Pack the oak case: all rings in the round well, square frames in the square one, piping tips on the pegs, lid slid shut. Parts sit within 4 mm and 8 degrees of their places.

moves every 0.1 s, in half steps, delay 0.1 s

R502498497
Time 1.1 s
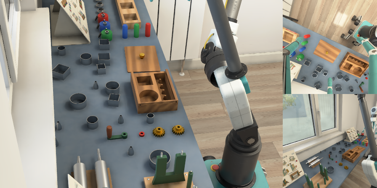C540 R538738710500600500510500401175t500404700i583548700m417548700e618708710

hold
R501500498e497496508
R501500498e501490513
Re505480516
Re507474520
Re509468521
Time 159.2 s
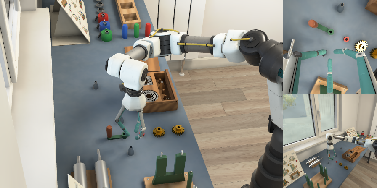C540 R502803547500600500600500508027t500480699i517510699m483510700e530752628

hold
hold
hold
hold
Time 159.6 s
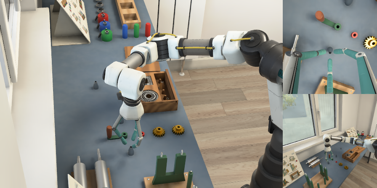C540 R501805543499600500600501508027t500480699i517510699m483510700e528752625

hold
hold
R506498499
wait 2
R504496501
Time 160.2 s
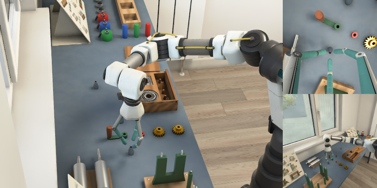C540 R501805543499600500600501508027t500480699i517510699m483510700e528753625

hold
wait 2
R501518498501500498500
R502538497t500502500i498499500m502498500
R502548497t500503500i496498499m505497499
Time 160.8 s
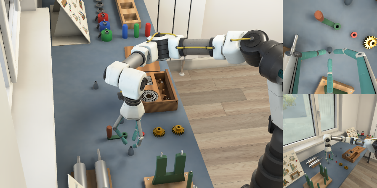C540 R501806543499600500600501508027t500480699i517510699m483510700e529753625

R502542497501500498500t500507498i490495497m510494497
R503526500t500501500i498499500m502499500
Ri503502501m497502501
R503502500
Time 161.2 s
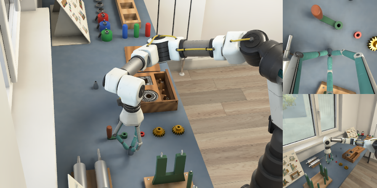C540 R501813543500600501600500508015t500484699i512507698m489506699e529755625

Rt500501501i499499501m502499501
Rt500504500m504498500
Rt500505500i496498500m505497500
Rt500502499m503498499
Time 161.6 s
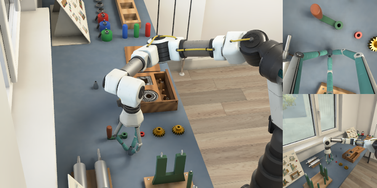C540 R501813543500600501600500508015t500486700i512507700m489507700e529755625

Rt500505498i493496497m507495497
Rt500509497i488492495m512493495
R503494500t500510496i486491494m513493494
R503470502
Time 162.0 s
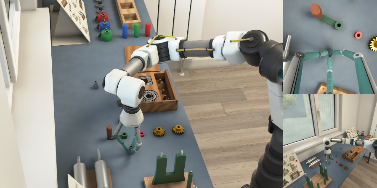C540 R501813543500600501600500508011t500487699i511507699m491505699e529755625

R507442508t500509497
R518418533
R533412564
R548426597
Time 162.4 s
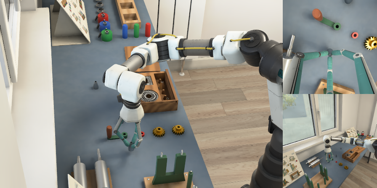C540 R502805545500600501600500508011t500488698i511507699m491505699e530751629

R557448616
R561470626
R563484630
R565490631
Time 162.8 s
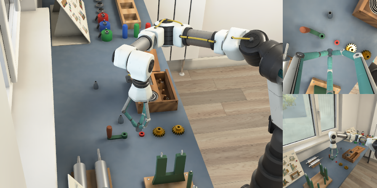C540 R510797564500600500600500508011t500488698i511507699m491505698e540741649

R565492631
R565492629
R565492629
R563492630e651340571
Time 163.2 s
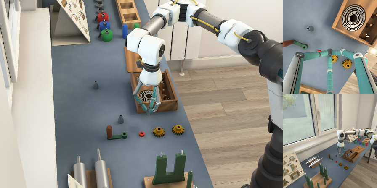C540 R520796586500600501600500508011t500488698i511507699m491505698e559718668

R565494631i487491494m512495495e659356554
R563496630e659380539
R563502628e654404526
R553514610
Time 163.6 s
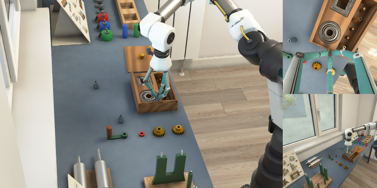C540 R530796607500600501600500508010t500488698i511506699m492505698e585696676

R542524588
R528522553
hold
hold
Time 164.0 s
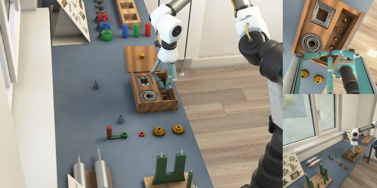C540 R536799621500600500600500508010t500488698i511506699m492505698e597691677

R502498501
hold
Ri487491494m511494496
R501506498
R502522497
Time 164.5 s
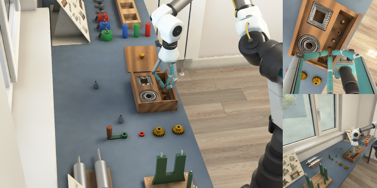C540 R537799622500600501600500508010t500488698i511506699m492505699e597691677

R502538497
R502548497499500502500
R501544498
R501532498
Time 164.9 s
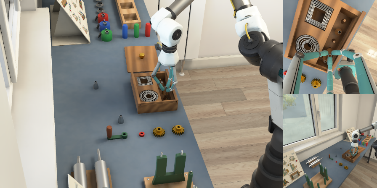C540 R537805621500600500600500508011t500488698i511506699m492505699e593693677

R501518498t500505499i494495498m506497498
R501506498500500500500t500499500i500500501m500500501
Ri501501500m499500500
Rt500499499i501501499m499501499
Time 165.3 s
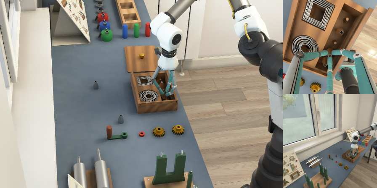C540 R536809621500600500600500508013t500486699i512507700m490506700e592693677

R504498498t500499500
Rm497502500
Rt500499501i501501501m497502501
Rt500499501m497501501
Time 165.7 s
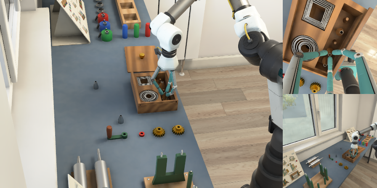C540 R537809621500600500600500508016t500485699i513507699m489507699e592693677

hold
hold
R501474498
R495452494t500497500i502501500m497502500
R467442474t500496500i503502500m496502500e484512501
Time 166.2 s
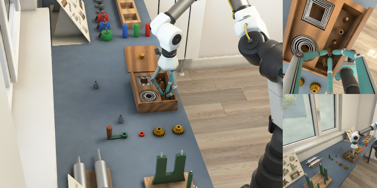C540 R536808621500600500600500508019t500484700i514508700m487508699e593692677

R436452449
R409470429i502501500
R397484420
R394492418
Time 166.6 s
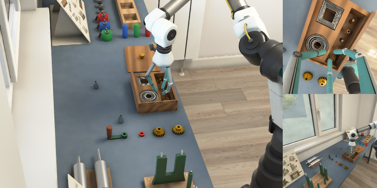C540 R526800614500600500600500508027t500480700i517510700m483510699e580700675

R395494416
R395498416
R395498416
R397504417
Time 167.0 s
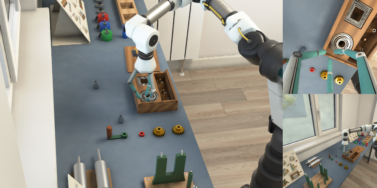C540 R509800600501600500600499508027t500480700i517510700m483510699e560717669

R400510420
R418520433
R439528448e446564446
R465522470
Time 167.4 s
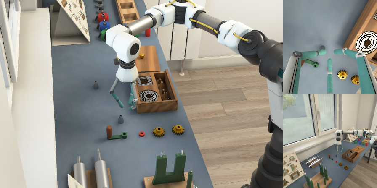C540 R493802588501600500600499508027t500480700i517510700m483510699e546735657

hold
hold
hold
hold
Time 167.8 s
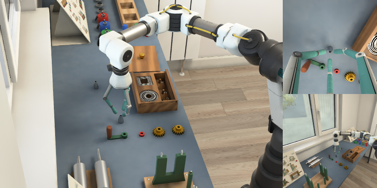C540 R490805585500600500600500508027t500480700i517510700m483510699e545736655

R502518501
R502538504t500503500i498498500m502499500
R502548504t500504499i495497498m505498499
R502540504t500502500i498499500m501499500
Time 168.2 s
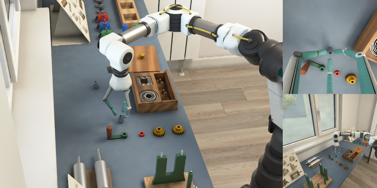C540 R490810586500600500600500508022t500483699i515508699m485509699e545737655

R502524501m500500501
R503510500m499500501
hold
Rt500503500i497498500m503498500
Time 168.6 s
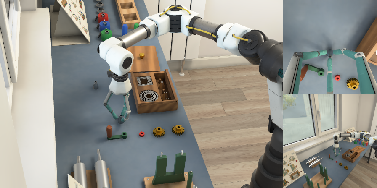C540 R489813586500600500600500508022t500483700i515509700m485509700e545737656

Rt500505500i495497500m505497500
Rt500505500i495497500m505497500
Rt500502499i497498499m504498499
Rt500506497i492495496m509495496
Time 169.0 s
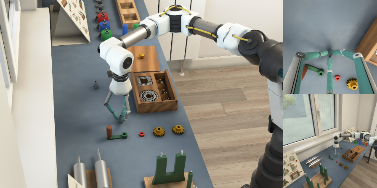C540 R489813586500600500600500508014t500487700i512507700m488507700e545737656

Rt500510496i487493494m514492494
R503492500i486493494
R503472500
R506448502
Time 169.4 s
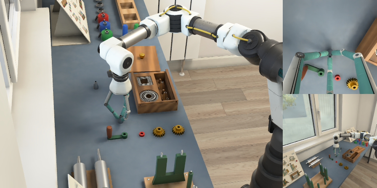C540 R489812586500600500600500508011t500488698i511506699m489506699e545737656

R519420514
R536406531
R557414554
R577432571
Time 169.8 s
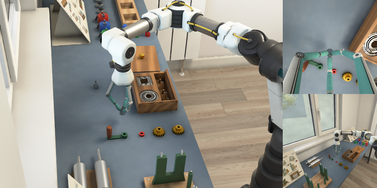C540 R494799590500600500600500508011t500488698i511506699m489506699e549730660

R589460582
R594480588e612378564
R597494591e622384557
R597500591
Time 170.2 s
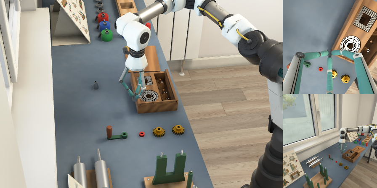C540 R508795604500600500600500508011t500488698i511506699m489506699e566711671

R597500591
R598502593
R596506592
R594510588e625444515
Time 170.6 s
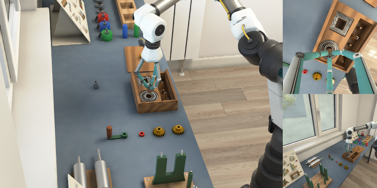C540 R523796620500600500600500508011t500488698i511506699m489506699e587696676

R581518576
R564522559i487494495m514493494
R540520534
R520512517
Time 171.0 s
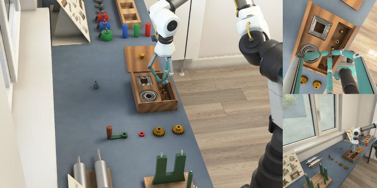C540 R534799631500600500600500508011t500488698i511506699m489506699e602691677

hold
hold
hold
hold
hold
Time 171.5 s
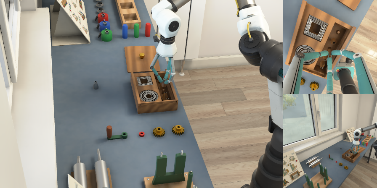C540 R535800631500600500600500508011t500488698i511506699m489506699e602690677

hold
R500496497
hold
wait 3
R502514497
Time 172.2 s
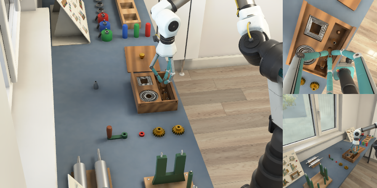C540 R534800631500600500600500508011t500488698i511506699m489506699e602690677

R505528496
R504542498
R504544498
R501536498
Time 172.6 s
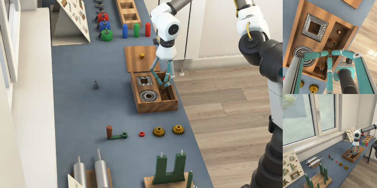C540 R535805631500600500600500508011t500488698i511506699m489506699e599692678

R501524498t500506498i490495497m511495496
Rt500502500i497498499m504498499
Rt500499500i501500500m499500500
Rt500499500i501501500m499500500
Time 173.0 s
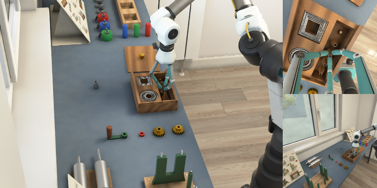C540 R535809631500600500600500508014t500487699i512506699m489506700e598693678

Rt500499500m499501500
Rt500499500i501501500m499501500
Rt500498500m498502500
Ri501501500m498501500
Ri501501500
Rt500499501
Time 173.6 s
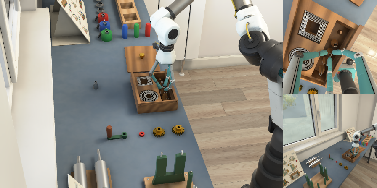C540 R535809631500600500600500508019t500484700i514508699m486508700e598693678

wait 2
Rt500499500
R501484498
R496460499
R472446502t500495500i503502500m497502500e503504502
R433450508t500496500
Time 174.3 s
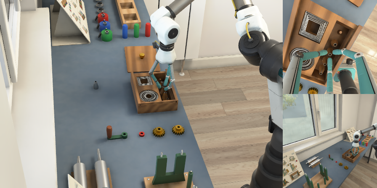C540 R534806631500600500600500508020t500483699i514508699m486508700e599692677

R393464514500502500500
R369480516500504500500
R361490518500506500500
R361494515
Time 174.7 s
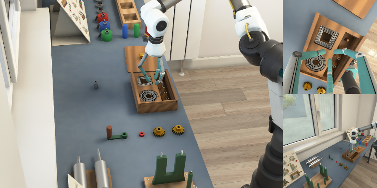C540 R517800633500600500600500507027t500480699i517510699m483510700e587698677

R362496516500506503500
R362496516500506503500
R361498518500506503500
R361496518500506503500
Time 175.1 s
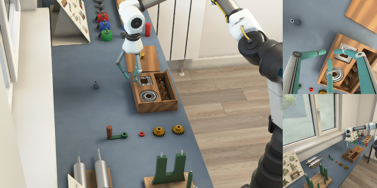C540 R494800636500600499600500504027t500480699i517510699m483510700e571708673

R361500518
R364504517502504501500
R378514515502504501500
R401526510
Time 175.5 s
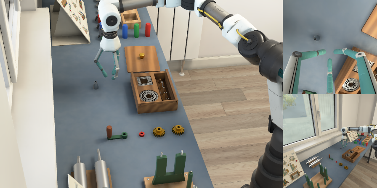C540 R471800639500600499600500501027t500480699i517510699m483510700e555724665

R434528506
R466518502
hold
hold
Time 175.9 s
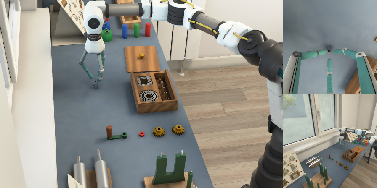C540 R460805640501600499600499500027t500480699i517510699m483510700e548732659

hold
hold
hold
hold
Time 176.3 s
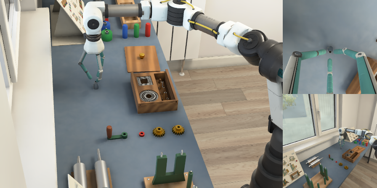C540 R459805640500600500600500500027t500480699i517510699m483510700e548732659

R504496501
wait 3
R504518501500502500500
R503536502t500503500i498499500m502499500
R503546502t500504499i495497499m505497499
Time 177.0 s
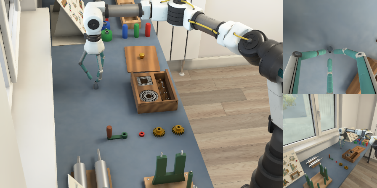C540 R460807640500600500600500500026t500481699i517510699m483510700e548732659

R504540501t500502500i498499500m502499500
R504524498
hold
R503502500
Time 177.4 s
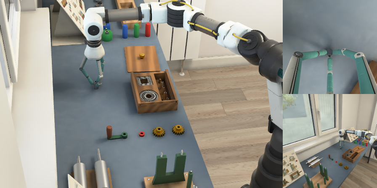C540 R460813640500600500600500499021t500483699i514508699m486508700e548733659

R503498500t500503500i498499500m502499500
Rt500505500i496498500m504498500
Rt500505500i496498500m504497500
Rt500501500i499499500m501499500
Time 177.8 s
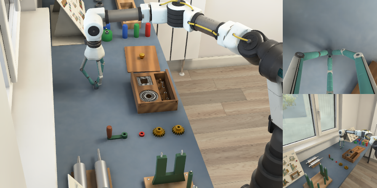C540 R460813640500600500600500499014t500487700i512507700m488507700e548733659

Rt500504498i494497497m506497497
Rt500508496i489494495m511494495
R503492500t500511496i487492495m513492494
R506468499t500510497m512493495
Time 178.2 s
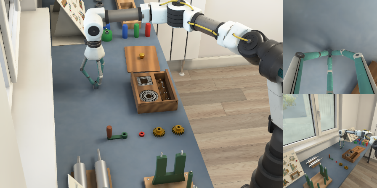C540 R460813640500600500600500499011t500488698i510506699m490506699e548733659

R510440500t500509497
R533412502
R562400506
R598412512
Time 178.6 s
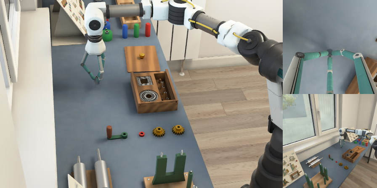C540 R463802641500600500600500499011t500488698i510506699m490506698e551728662

R623436515e596402562
R640466515500500500500e606400558
R645486514
R650500515
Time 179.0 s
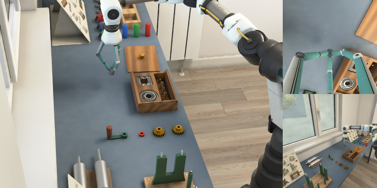C540 R483794643499600501600501500011t500488698i510506699m490506698e569711673

R651504516
R650504515
R649504517e617444519
R647506515e617456513
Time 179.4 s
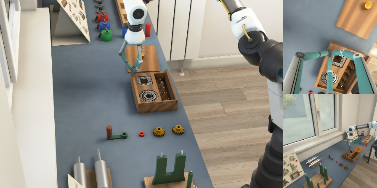C540 R507795647499600501600501499011t500488698i510506699m490506698e589697677

R644510516e616464508
R627518513i489491495e599472503
R602524510e574482500
R562520506e542494501
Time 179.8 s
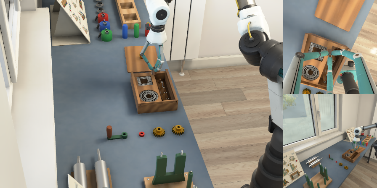C540 R528798649499600500600501499011t500488698i510506699m490506698e607691678

hold
R510502500
hold
hold
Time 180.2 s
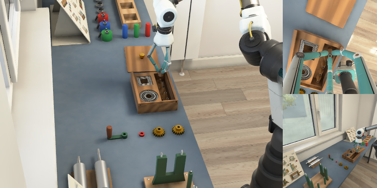C540 R532800650499600500600501499011t500488698i510506699m490506698e610691678

hold
hold
hold
R500498497
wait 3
